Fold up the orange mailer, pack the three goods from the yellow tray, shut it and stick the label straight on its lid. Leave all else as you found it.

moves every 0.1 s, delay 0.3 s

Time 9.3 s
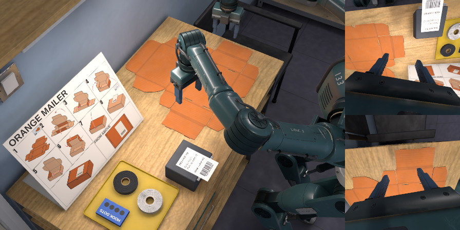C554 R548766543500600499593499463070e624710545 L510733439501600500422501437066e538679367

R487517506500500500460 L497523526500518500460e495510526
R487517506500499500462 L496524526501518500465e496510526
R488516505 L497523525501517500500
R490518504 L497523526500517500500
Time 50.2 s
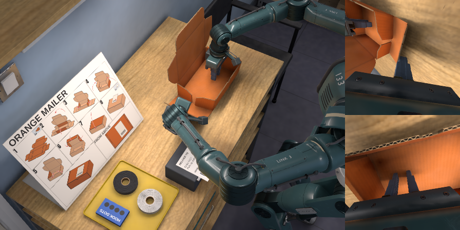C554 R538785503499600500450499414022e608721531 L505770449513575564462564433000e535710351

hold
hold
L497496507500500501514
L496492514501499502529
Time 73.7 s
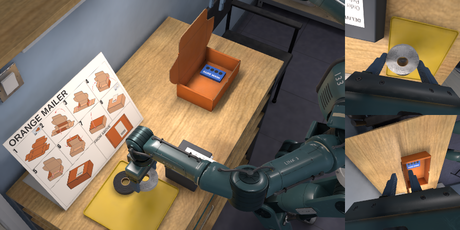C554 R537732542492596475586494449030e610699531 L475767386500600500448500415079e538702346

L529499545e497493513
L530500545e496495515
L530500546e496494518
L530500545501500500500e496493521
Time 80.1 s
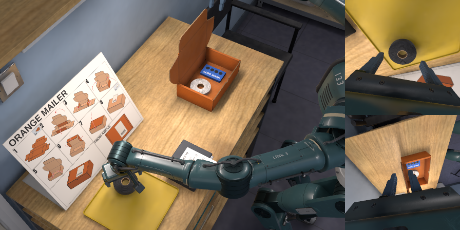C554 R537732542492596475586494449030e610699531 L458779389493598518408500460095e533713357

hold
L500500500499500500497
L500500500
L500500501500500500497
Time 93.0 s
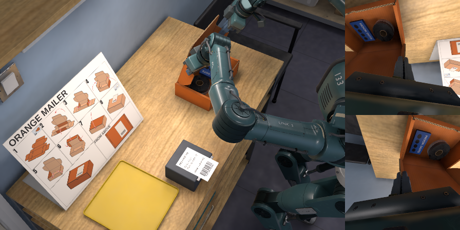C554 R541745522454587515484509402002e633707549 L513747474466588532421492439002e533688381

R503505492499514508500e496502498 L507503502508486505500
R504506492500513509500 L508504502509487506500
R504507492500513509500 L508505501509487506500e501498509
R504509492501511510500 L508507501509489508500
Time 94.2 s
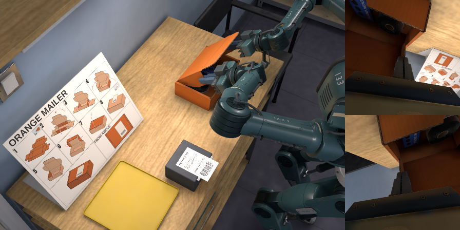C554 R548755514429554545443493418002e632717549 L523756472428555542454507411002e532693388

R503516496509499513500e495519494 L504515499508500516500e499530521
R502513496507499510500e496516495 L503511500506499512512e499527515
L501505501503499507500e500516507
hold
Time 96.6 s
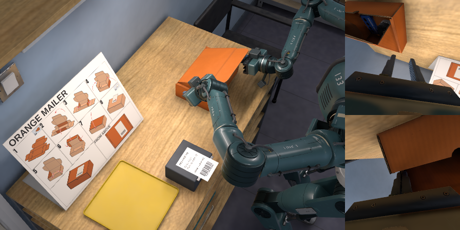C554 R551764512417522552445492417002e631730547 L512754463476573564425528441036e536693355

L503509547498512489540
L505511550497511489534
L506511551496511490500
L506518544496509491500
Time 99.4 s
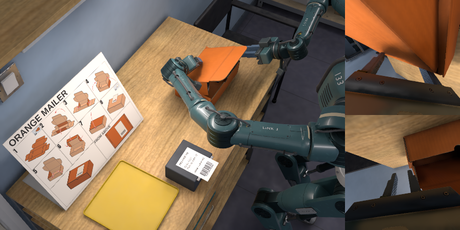C554 R565762516427553543447496415028e644721553 L515769499532568567424560475090e531720396

R516501498491499483500 L500509500488499507500
R518502487490500483500 L500510500487499508500
R519503479490500484500e490488498 L499511500487499508500e502491509
R519503474490500484500 L498511500488499508500
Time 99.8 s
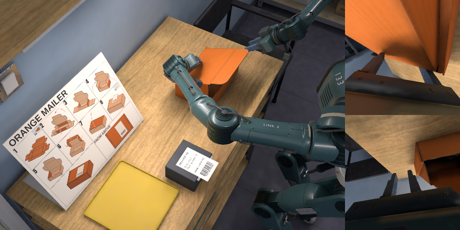C554 R570761521442574534449500414028e654714556 L514770499527575561422554469090e531718398

R517504471490501484500 L497509500490499506500
R512506466489502485532 L497507501493499505500e505488512
R499510459489503490500 Le503490506
R485513455489505494500
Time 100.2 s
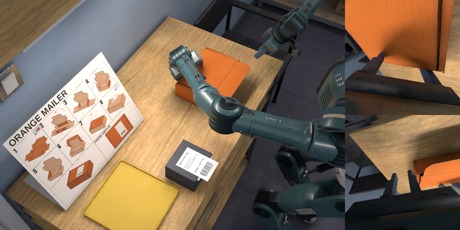C554 R579762510462590521449499414028e651710555 L514773499519586547418540460091e533713404

R475515454490507498500
R471515455490508501500
R469514456491508502500
R471513459492507501500e465512476
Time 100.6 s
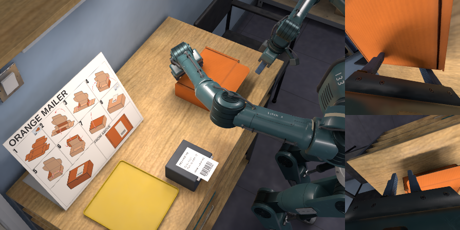C554 R578766495475597509445494417028e636710551 L514773499517588544417537459091e534710407

R482509475494504501500e480506484
R494503493
hold
hold
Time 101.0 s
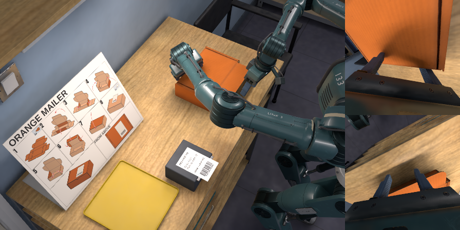C554 R565773473476597498435482426060e618717540 L514773499517588545417537459091e534710407

hold
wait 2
R499501502
hold
hold
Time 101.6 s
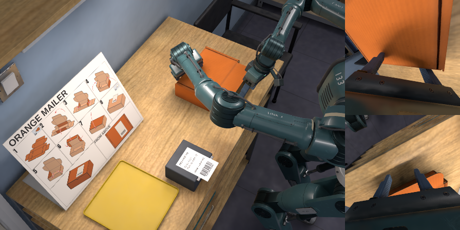C554 R564773473475597497435480427060e617717540 L514773499517588545417537459091e534710407

hold
R493499502
R487498504
R489498504
R493500503
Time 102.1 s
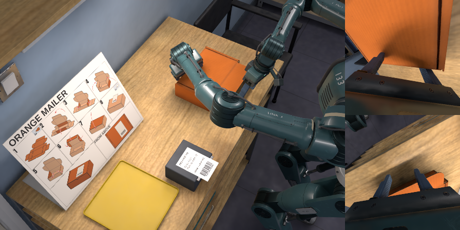C554 R564773473475597497435480427060e617717540 L514773499517588545417537459091e534710407

R495506503
R495512503 L500506500
R494515504
R493515505 L500506500499499501500
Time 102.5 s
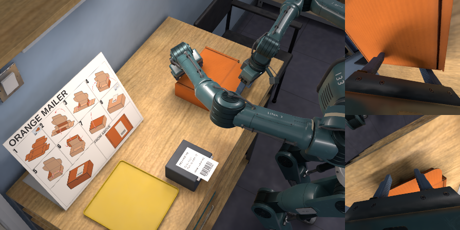C554 R560772474475597497435481426060e616717539 L514773499517588545417537459091e534710407

R491515506 L501505500500499500500
R489514507 L501504500502500499500
R488508507502502502500 L502503500504500497500
R488501507503502503500 L503501500506500495500
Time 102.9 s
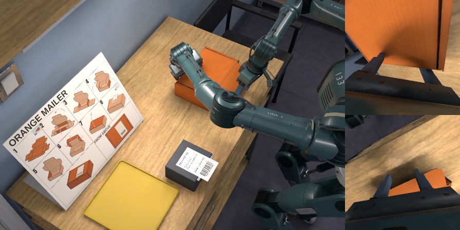C554 R559777475475597496436480426059e617720539 L514773499517588545417537459091e534710406

R489492506504502504500 L505499501507501495500
R490485506504502505500 L504499501507501495500
R490480506 L504498501508500494500
R489479507500502501500 L504497500509500493500
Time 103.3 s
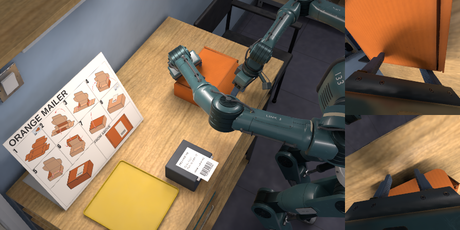C554 R556781477474597498436481426059e616722538 L513773499519585550418541461091e533712404

R487480508498501499500e499488500 L504496500509501493500
R486482508496500497500 L503496500509501493500
R486487508494499494500 L502496500508500494500
R487492507493499493500 L502498500505500496500
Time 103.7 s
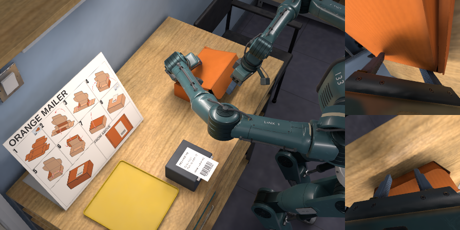C554 R553775479470595501436481426059e615718538 L514771499525577559420550468091e532716399

R491498505494499494500 L502502501499500500500
R496502502495499495500 L501505501494499503500
L501509500489499506500
R499502501500501500500 L500512500486499508500
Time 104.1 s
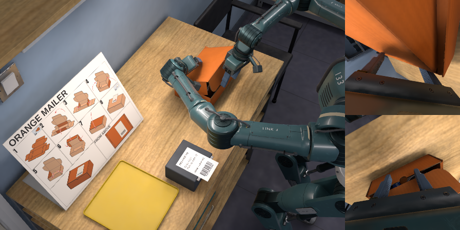C554 R547768482479598493435481426059e615715537 L514769499532566567425561476091e531721396

R498500501504502505500 L501514499486499509500
R498499501507503509500e501499501 L502516497486500508500e504485515
R498498501509503512500e502493502 L503516497488501507500
R498498502510503513500 L503517497489501506500
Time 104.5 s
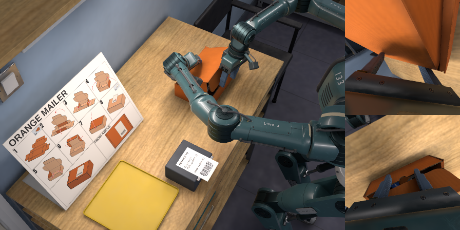C554 R547769482484598489435481426060e614717537 L514769500526576560422552467091e532716400

R498497502509503511500 L503518496491502505500
R500495502507502508500 L504518496493503504500
R505489506507497501500 L505518496493503503500
R510482510507491494500
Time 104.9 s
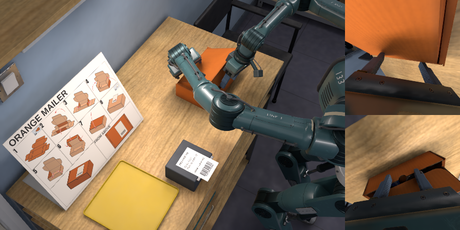C554 R547770482472596500435481426060e614715537 L513770500518584551419542459091e533710405

R511479514507488491500
R512482513507488490500 L503508499497502503500
R508488508505493494500
hold
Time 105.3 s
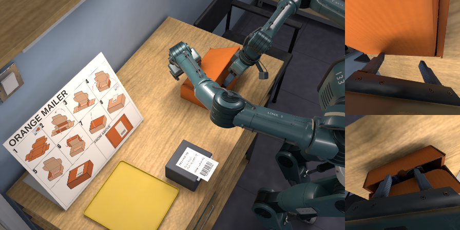C554 R550767483468594510438487422060e614711537 L513771500517587547419539456090e534710407

R500500502
hold
R500501501499501500500 L501503499
R500503497497504502500 L501500496502501499500
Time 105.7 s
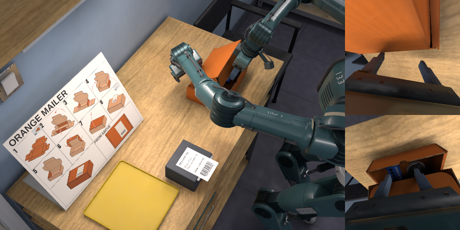C554 R554761487476596513449499414060e615707538 L514774499516588544418536456090e534710407

R501505493494508504500 L501496493505501497500
R501505490492510504500 L501492491507501497500
R501504489492510504500 L501490492508501497500
R502505492493510504500 L502492495508501496500
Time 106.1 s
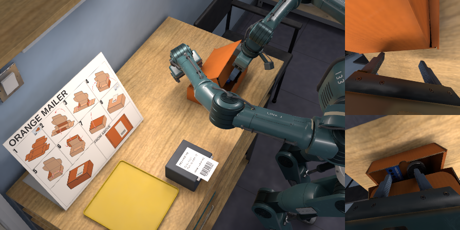C554 R554762486475596511446496416060e616707538 L514774498517587546418539458090e533710406

R504506496494510504500 L503495497507501495500
R504505498495511504500 L504496498507500495500
R504505498495511504500 L505495499508500495500
R503508499494508504500 L506492501510500495500
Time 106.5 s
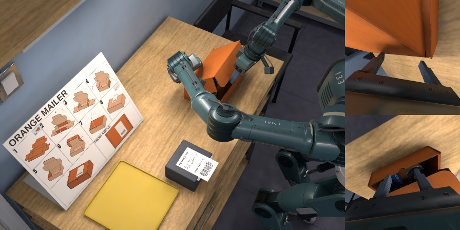C554 R555763482470595504435483426060e617711540 L514770495522580556420548463090e531712397

R502512500494505503500 L509491503512500493500
R499511501497501502500 L513493501514501492500
R496509502499497501500 L515497498515502492500e501520480
R496505502 L512500496512502494500
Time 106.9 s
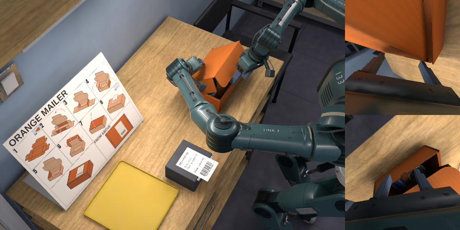C554 R556766481465594500427472438060e620715542 L517767495528569566425559470090e530716391

L511502497506501496500
R500500500499497499500 L508506498498500500500
R501500499499494498500 L505508500491499505500
R501500499498493498500 L503510502486498507500
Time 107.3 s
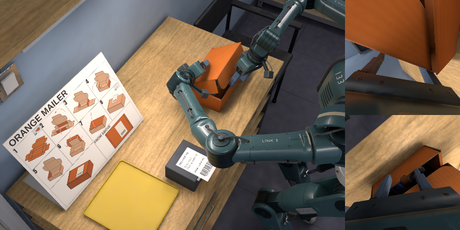C554 R555769482463593498428470437059e622718543 L522765494536553577431570484090e530724383

R501499499498493499500 L501511501485498507500
R500499500499494500500 L501513500485499507500
R499499500500496500500 L502514500486500507500
R499498501500498501500e500499499 L503514500487500507500e502482518
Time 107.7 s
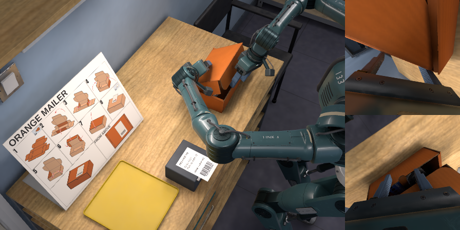C554 R556770481466594493434471431059e623718544 L523767495530564571427563474090e530720384

R498498501501499502500e501495501 L504515499489501506500e503484515
L505514498492502504500e502491510
Le501500506
hold
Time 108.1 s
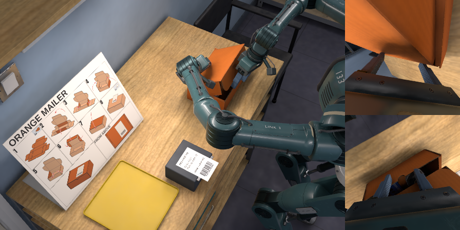C554 R557770481467594491438471428059e624718544 L522769496522576561423552463090e530712391

hold
R497497502500503501500 L506510496500503500500
R497497502500505501500 L507508496504504498500
R496497502500506502500 L507505496507505497500
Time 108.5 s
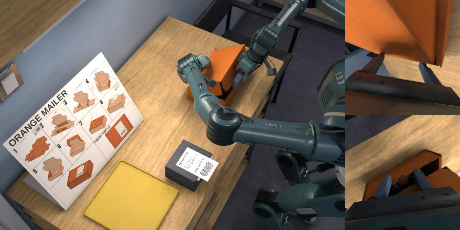C554 R557770481467594491438471427059e624717544 L522769496521578559423551461091e530710392

R496497502500507502500 L507503496507505496500
R496497502500509501500 L505502496506505497500
R496497503499510500500 L502502496504504498500
R496498503499510500500 L501503496501502500500
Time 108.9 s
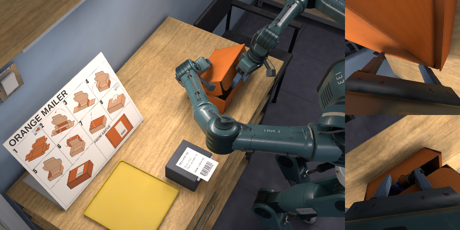C554 R557770481466594493434471430060e623717544 L523769495526571566425558467090e530714388

R496499503499510500500
R497498502498506502500 L501506499496501503500
R498498502498502503500 L500507499494501504500
R499498502498499504500 L501508499494501503500
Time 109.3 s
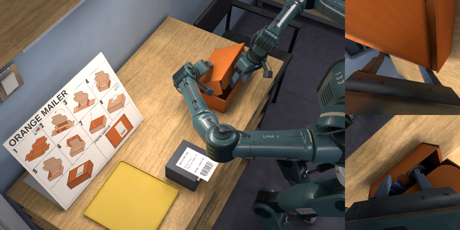C554 R556770481466594496426471440060e622717543 L524768494531564570427564475090e530719385

R499498501499498504500 L502508499494501503500
hold
L503508499497501502500
hold
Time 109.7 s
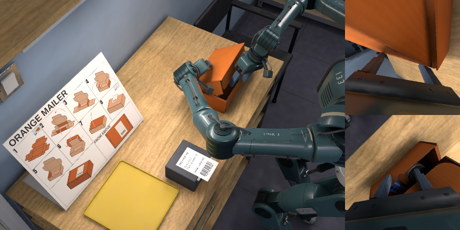C554 R556769482463593495425467443060e623718544 L523768494529568567425560471090e530717386

L503507498
R498498501500499501500 L503507498498502501500
R501498501500492500500 L503504498504502498500
R504498500501486499500 L503500498509502495500
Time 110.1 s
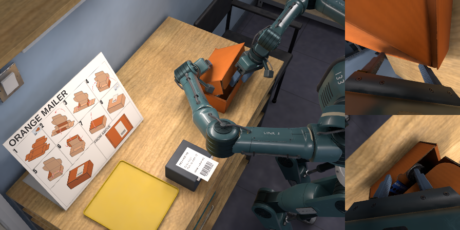C554 R556769482462593495425466442060e624719544 L523768494528569567425559470090e530716387

R508497498502489498500 L502499498507501497500
R512496494503493498500 L501500499
R518496491503496497500e498491500 L502501500499501501500
R521495489503497497500 L501502500498501501500e500493502
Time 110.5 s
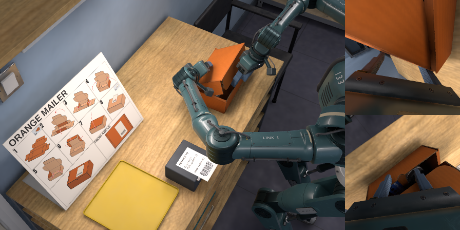C554 R558769481465593491433468433060e625718545 L524768494532561572428566476090e530720384

R520493490503498496500 L500501500498500501500
R518491491502499496500 L500501500
R512491493501500497500 L500501500499500501500
R506491496
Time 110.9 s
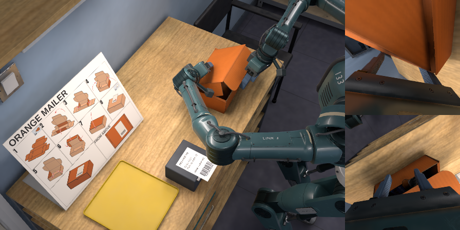C554 R565767478469595493436474427060e624715545 L524768494532562572428565476090e530720383

R502494499 L501501500
hold
hold
hold
